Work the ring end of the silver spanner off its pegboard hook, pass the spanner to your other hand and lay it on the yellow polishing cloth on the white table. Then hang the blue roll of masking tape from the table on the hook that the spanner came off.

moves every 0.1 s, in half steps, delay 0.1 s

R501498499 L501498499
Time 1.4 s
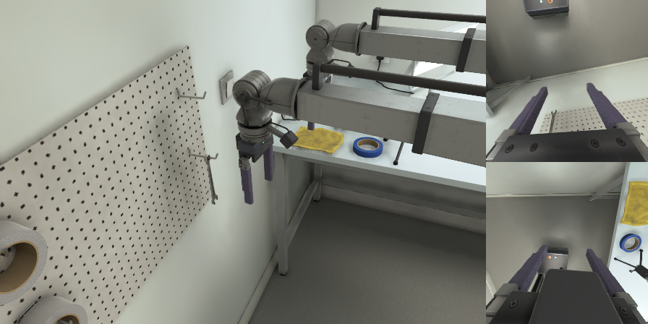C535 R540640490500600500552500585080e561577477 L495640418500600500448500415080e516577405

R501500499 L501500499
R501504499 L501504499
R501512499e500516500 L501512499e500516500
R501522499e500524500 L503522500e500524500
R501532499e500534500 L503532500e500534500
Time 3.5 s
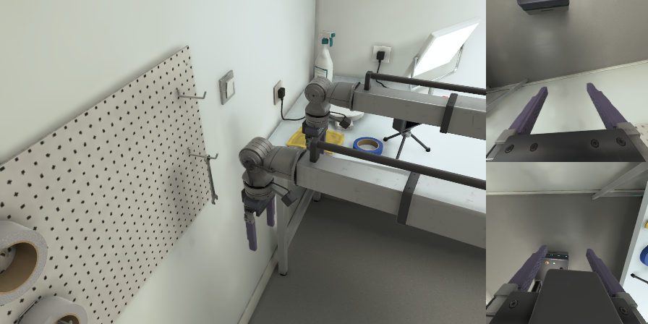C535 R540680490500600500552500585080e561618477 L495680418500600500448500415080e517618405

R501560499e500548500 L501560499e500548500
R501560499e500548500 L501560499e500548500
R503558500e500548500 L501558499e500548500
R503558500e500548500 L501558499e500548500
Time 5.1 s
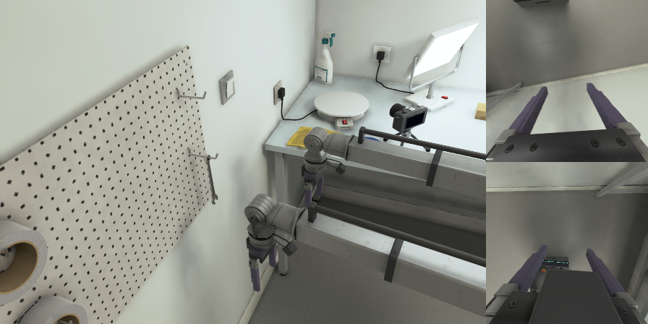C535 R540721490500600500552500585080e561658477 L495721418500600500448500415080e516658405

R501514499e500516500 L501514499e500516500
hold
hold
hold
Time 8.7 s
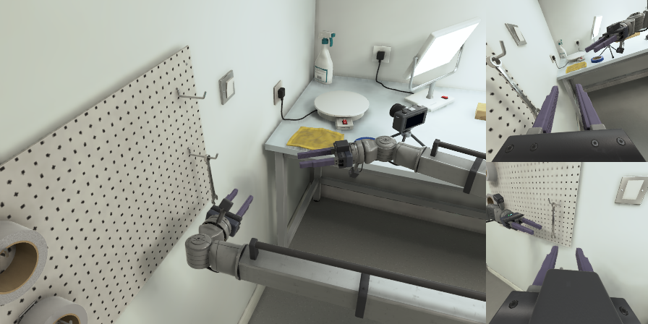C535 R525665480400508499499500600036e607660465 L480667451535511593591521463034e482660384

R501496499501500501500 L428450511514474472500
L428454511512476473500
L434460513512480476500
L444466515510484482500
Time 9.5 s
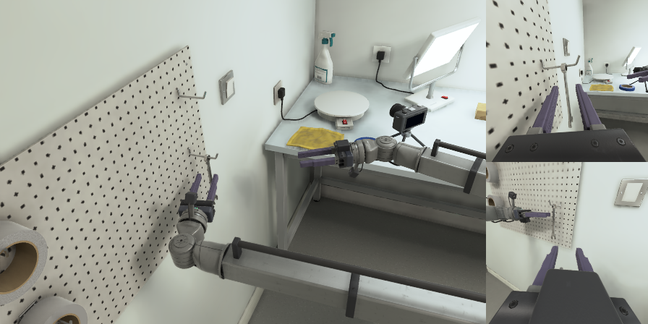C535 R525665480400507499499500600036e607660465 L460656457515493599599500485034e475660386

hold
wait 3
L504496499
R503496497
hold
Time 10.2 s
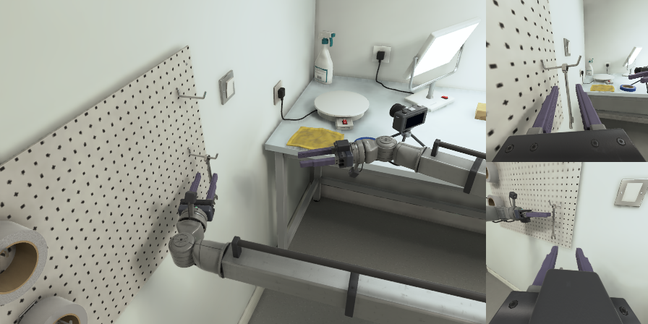C535 R525665480400507499499500600036e608660465 L460656457515493599599500485034e475660387

hold
R503498500
hold
L501496501
L503496511
L502494524500498500500
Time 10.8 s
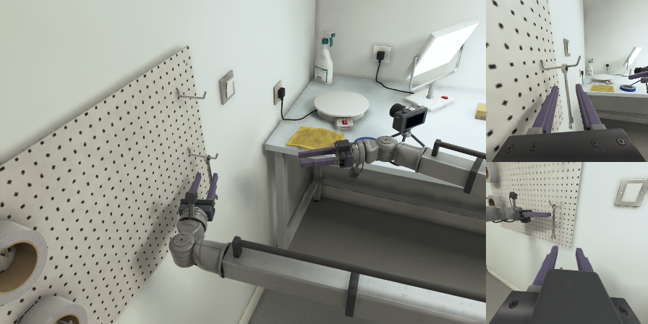C535 R526665480400507499499500600036e608660465 L461656458515493599599500485034e475660387

L505494535
L506494540501498499485
L506494534
L504494524
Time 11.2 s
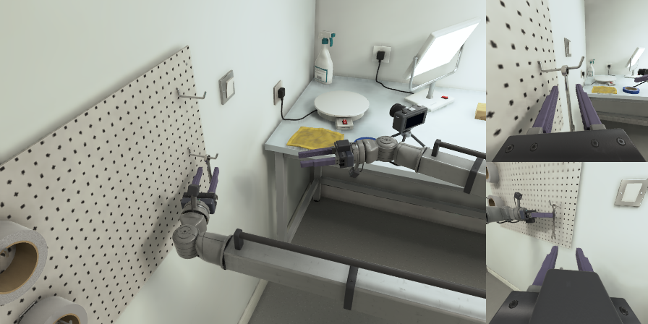C535 R526665480400507499499500600036e608660465 L461655466513492599599499486034e476660394

L503496511501500501500
hold
hold
L501496499500500500480
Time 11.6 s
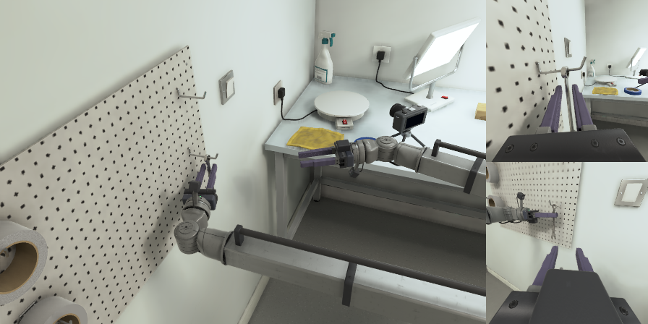C535 R526665480400507499499500600036e608660465 L461655467514492599599500486015e476660395

hold
hold
hold
hold
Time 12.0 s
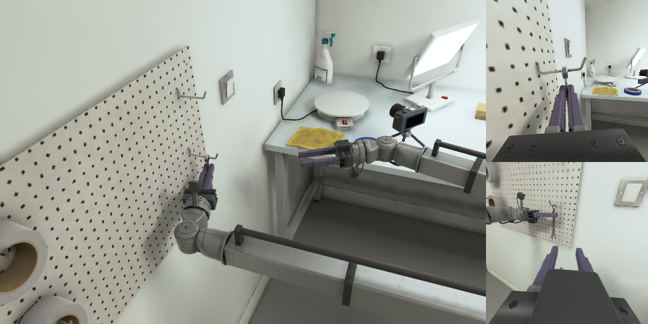C535 R526665480400507499499500600036e608660465 L461655467514491599599500486003e476660395

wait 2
L508494497501504496500
L516492496501508493500
L521490493501512484500
L523490491498514479500
L521492490497514475500
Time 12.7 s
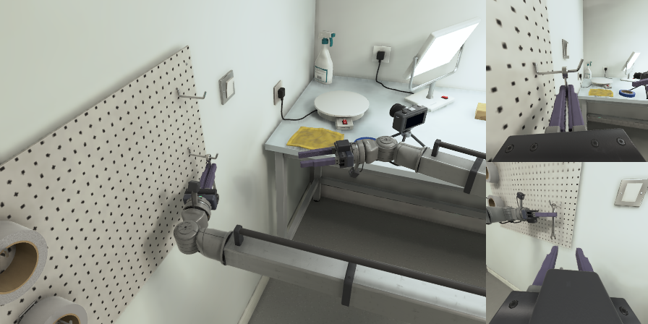C535 R526665480400507499499500600036e608660465 L464654466519490598598493481003e476660395

L523494491496512476500
L521494493496510476500
L521492493494510475500
L518492493494508472500
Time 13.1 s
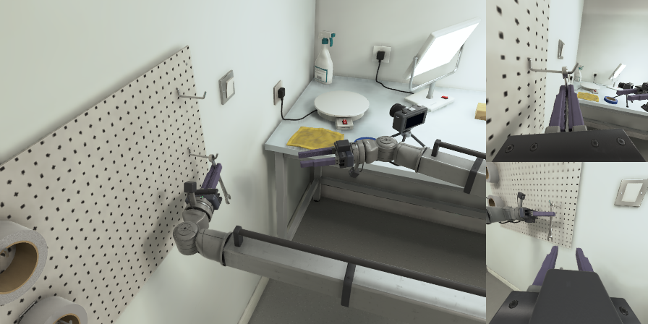C535 R526665480400507499499500600036e608660465 L468654464525489596592473473003e476660394

L515492493494506472500
L514492494495504473500
L514492494495504473500
L516490496495504473500
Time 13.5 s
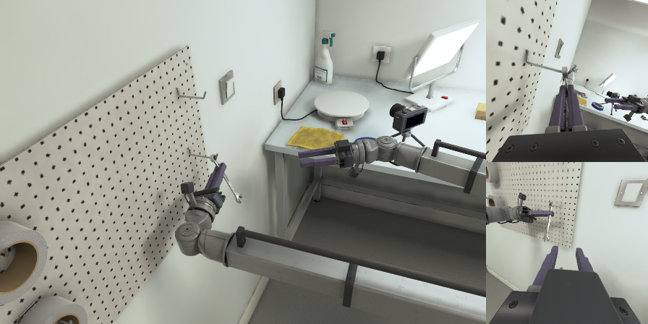C535 R526665480400507499499500600036e608660465 L471653463526488596586457471003e478660394

L514488497497502472500
L514488497497500472500
L511488497497498472500
L511486497498496473500
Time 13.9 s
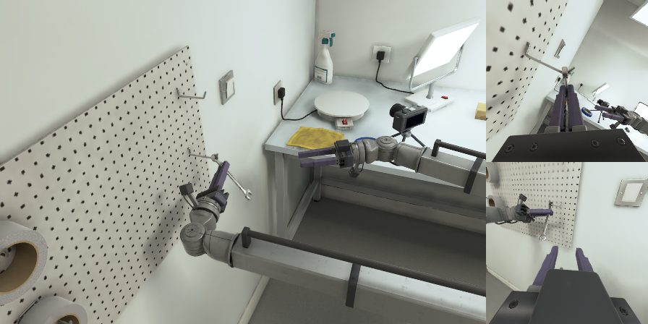C535 R526665480400507499499500600036e608660465 L473651462524485596574439472003e482660393

L510484498501494473500
L511480500503490475500
L510478501504488476500
L511476500507486482500
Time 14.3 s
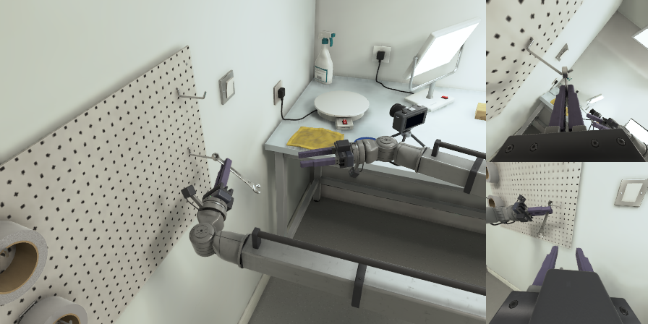C535 R526665480400507499499500600036e608660465 L475649463517481597565428475003e489660392

L511476500508486486500
L520474497511486491500
L527476495510488498500
L548488500506490508500
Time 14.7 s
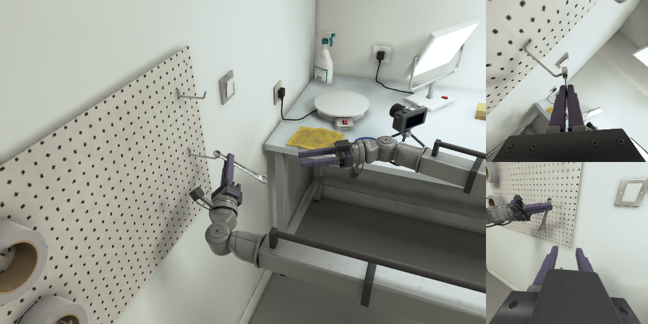C535 R526665480400507499499500600036e608660465 L478644462506474596561424476003e498660392

L565502511499492516500
L580520533490490524500
L587532554485490527500
L586538567482488530500
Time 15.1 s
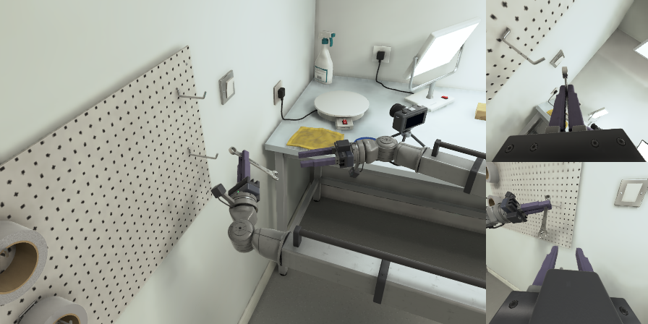C535 R526665480400507499499500600036e608660465 L490646467502477597571432482003e513660395

L578538569482488530500
L563532559483488528500
L550526549486490523500
L534518534490492516500
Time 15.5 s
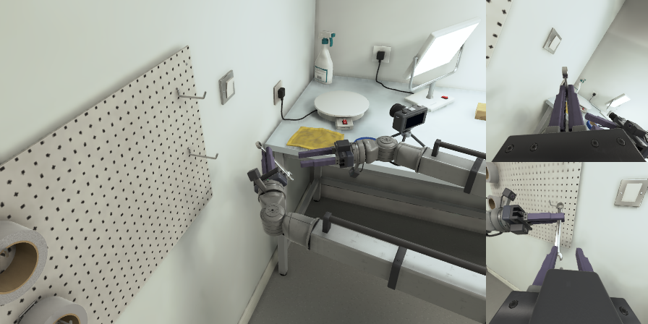C535 R526665480400507499499500600036e608660465 L506654481497490599585447497003e528660404

L523512520493496510500
L513504510
hold
hold
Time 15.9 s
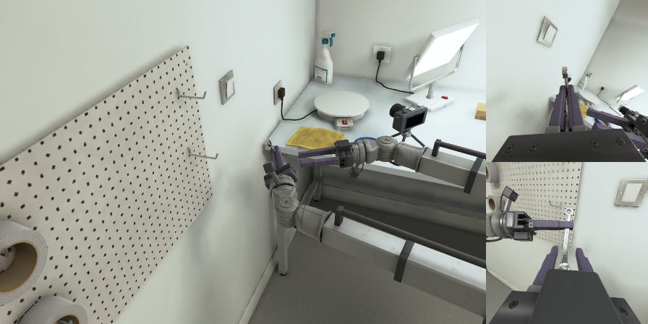C535 R526665480400507499499500600036e608660465 L509656484495493600587451500003e532660407

L500498497
hold
R491498497
R476498499
R459498499
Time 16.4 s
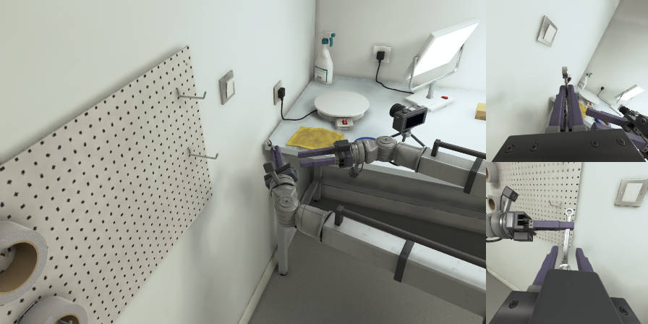C535 R524665480400507499499500600036e606660465 L509656484496493600587451500003e532660407

R448498499
R450498499500500500490
R462496499
R476496499
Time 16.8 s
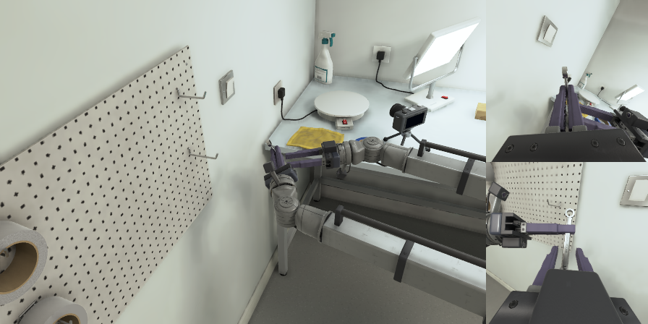C535 R514665480400507499499500600036e597660466 L508656483496493600587451500003e532660407

hold
hold
hold
R501498499500500500474
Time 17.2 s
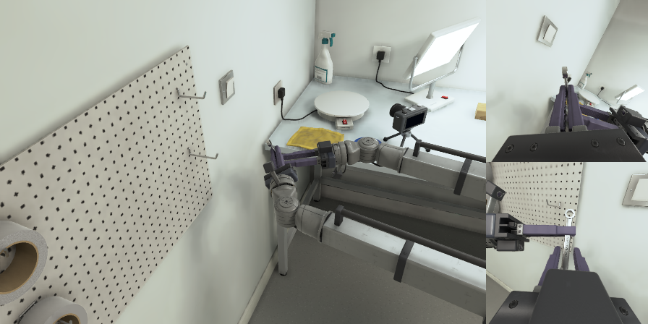C535 R513665480400507499499500600022e596660466 L508656483496493600587451500003e532660407

hold
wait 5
L501496499500500500527
hold
hold
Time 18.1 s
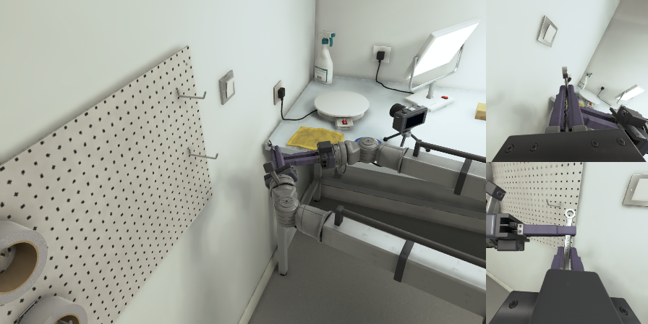C535 R513665480400507499499500600013e596660466 L508656484495493600587451500003e532660407

hold
hold
R501496499
hold
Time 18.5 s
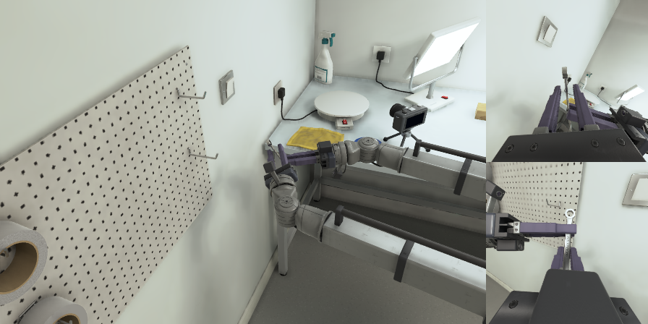C535 R513665480400508499499500600013e596660466 L508656484495493600587451500030e532660407

hold
R501498501 L501498496500500500540
R503498517 L500498480500500500540
R503500537500502500500 L497498460500498500540
R506506568500506497500 L491496438500496500540
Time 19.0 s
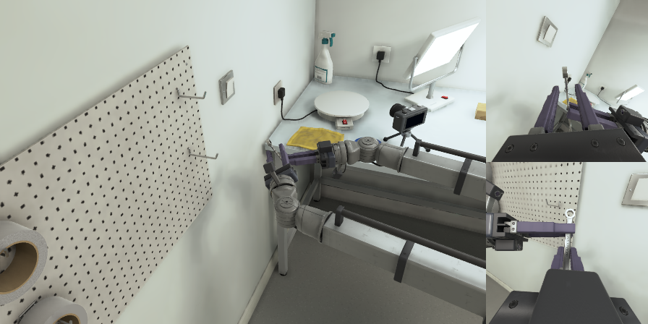C535 R513665482400508499499500600013e596660469 L508656481495493600587451501040e532660404

R514512592500510494500 L485496421500494500535
R524520607500514489500 L476496410500492500500
R531528614500518486500 L472498408500490500500
R536534614497524483500 L469498408500490500500
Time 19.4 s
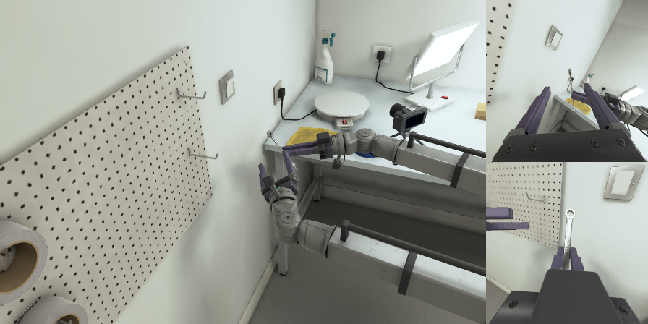C535 R516669501401513506506500600013e597660482 L505656466491493599587451505076e532660389

R539536611497526483500 L468498410500488500500
R543540610497528480500 L467496408500488500500
R548542611496528479500 L467496408500486500500
R549544607493530479500 L468498410500486500500
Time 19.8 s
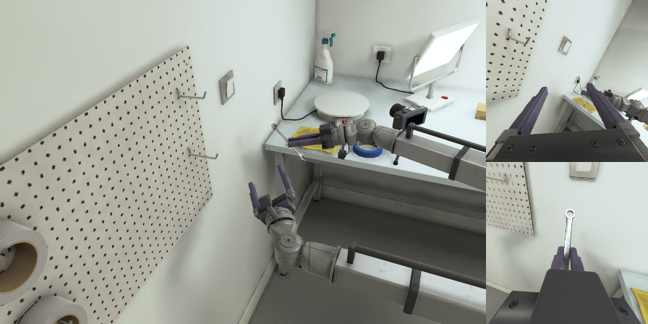C535 R524676523406525523524500597013e600660492 L498656448483493598586451511080e532660374

R552544610493532479500 L467498408500484500500
R551546606491532477500 L469498408500484500500
R553546606491532477500 L469496408500484500500
R555546604488532477500 L471496407500482500500
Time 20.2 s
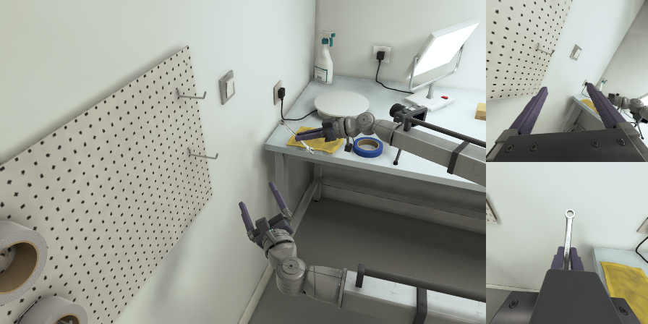C535 R535687548419542542546500589013e602660503 L491656427471493595584451522080e533660360

R558544604487534479500 L471496407500482500500
R558544601486534480500 L474498407500482500500
R558544598486534480500 L472498406500482500500
R557542596484532482500 L475498405500482500500
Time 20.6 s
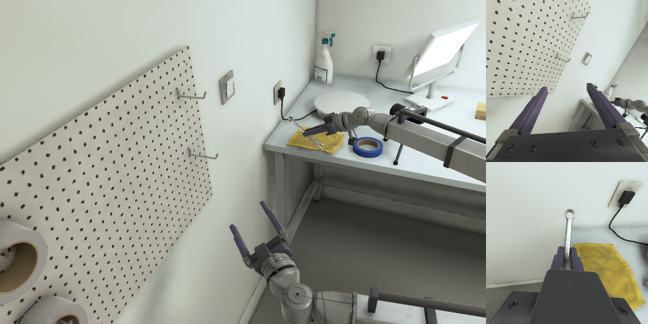C535 R546696568437557553565500576013e601660515 L485656409459493591581450532080e535660346

R553538589483532483500 L476498407500482500500
R547532577486528486500 L481496414500482500500
R539524563489524489500 L485496424500484500500
R527516544491516492500 L490496442500488500500
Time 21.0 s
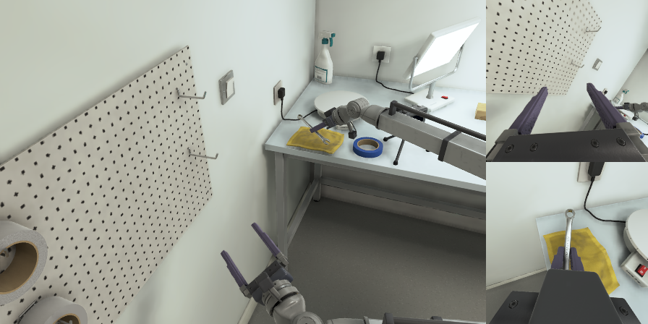C535 R555703584454568558578500562013e599660528 L481656391449493586576451541080e538660335

R517510528494510494500 L493498462500492500500
R510504513497506497500 L497498480
R504500504
hold
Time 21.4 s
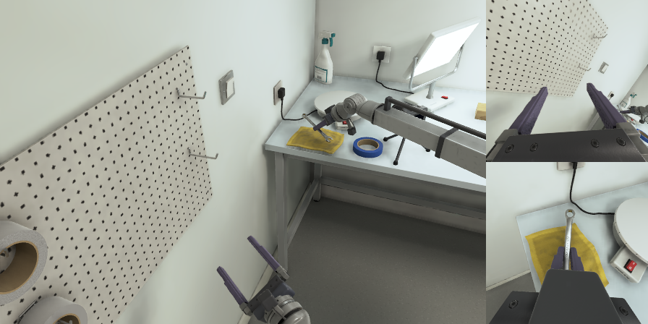C535 R557705588459571558581500558013e598660532 L480656386446493584575450544080e539660331

hold
R501496499
hold
L499496499
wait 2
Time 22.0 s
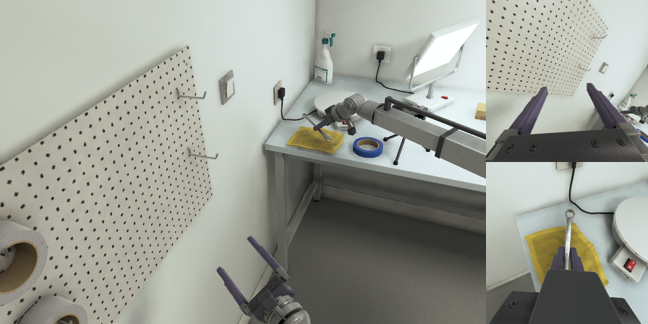C535 R557705588459570558581500558013e598660532 L480656386446493584575450544080e538660331

L501498499
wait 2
R501506499494500497500
R501516499490500493500
R500526500483500489500
R500534500479500485500
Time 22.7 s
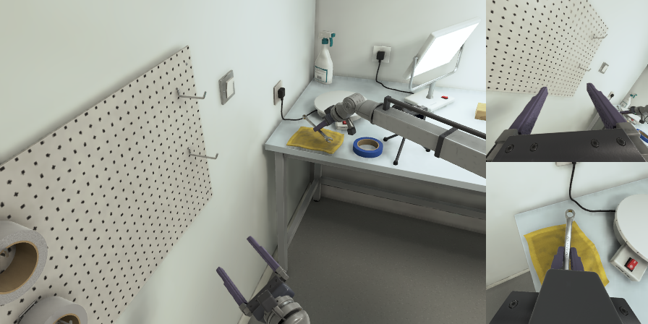C535 R557708588462575553581500558013e596660534 L480656386446493584575450544080e538660331

R501534499477500483500
R501532499479500485500
R501526499480500486500
R501522499481500487500
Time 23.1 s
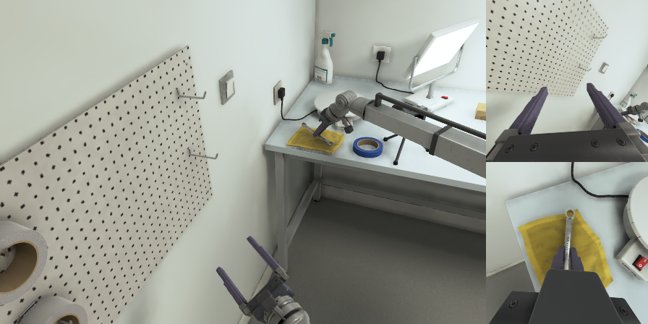C535 R557715588471586541581500558013e590660542 L480656386446493584575450544080e538660331

R501516499484500490500
R501508499490500493513
R501502499
hold
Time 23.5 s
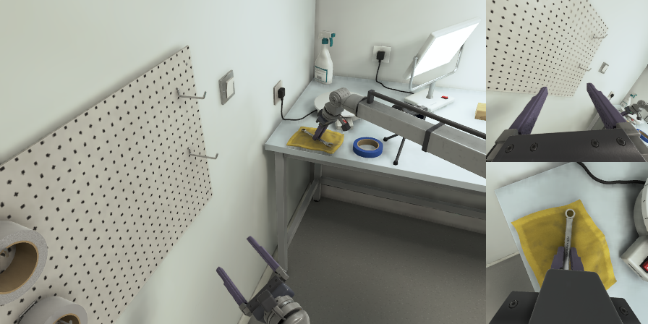C535 R557717588476591534581500558013e587660546 L480656386446493584575450544080e538660331

hold
hold
hold
hold
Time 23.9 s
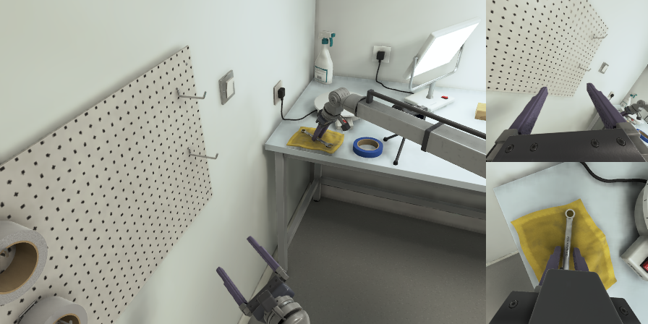C535 R557717588476591534581500558026e587660546 L480656386446493584575450544080e538660331

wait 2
R501492499504500504520
R503484497511500508500
R508472494519502513500
R515462490526506517500
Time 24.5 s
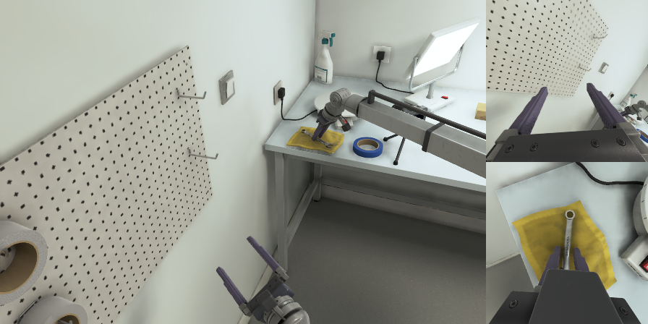C535 R558716588472588539581500558026e591660542 L480656386446493584575450544080e538660331

R534454477528512520500
R552452464530518518500
R572456450526526514500
R587466440518532510500
